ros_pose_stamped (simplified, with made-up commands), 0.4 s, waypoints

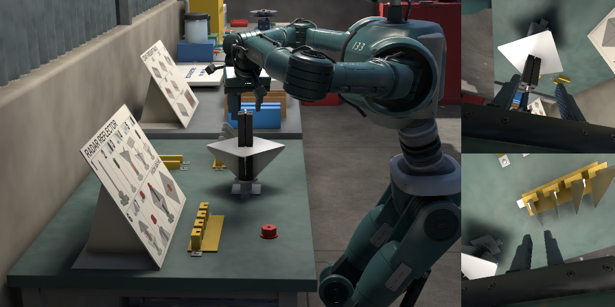R 448 -237 163, 1 0 -100, -14 -99 0, 22. L 405 71 260, 11 -55 -83, 98 19 0, 60. Base. Camera 296 1805 664, 8 -95 -29, -100 -8 -2
right_pose: {position: {x: 0.4484, y: -0.2367, z: 0.1629}, orientation: {x: -0.997, y: 0.071, z: -0.006, w: 0.002}}
right_gripper: {position: 0.0215}
left_pose: {position: {x: 0.4046, y: 0.0708, z: 0.2605}, orientation: {x: 0.608, y: 0.739, z: -0.184, w: 0.226}}
left_gripper: {position: 0.0599}
base: {forward: 0.0000, left: 0.0000, turn_left: 0.000}

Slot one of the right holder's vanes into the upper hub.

right_pose: {position: {x: 0.4743, y: -0.2342, z: 0.1058}, orientation: {x: -0.999, y: -0.003, z: -0.052, w: 0.004}}
left_pose: {position: {x: 0.4020, y: 0.2001, z: 0.3201}, orientation: {x: 0.469, y: 0.837, z: -0.138, w: 0.246}}
base: {forward: 0.0000, left: -0.0001, turn_left: 0.000}
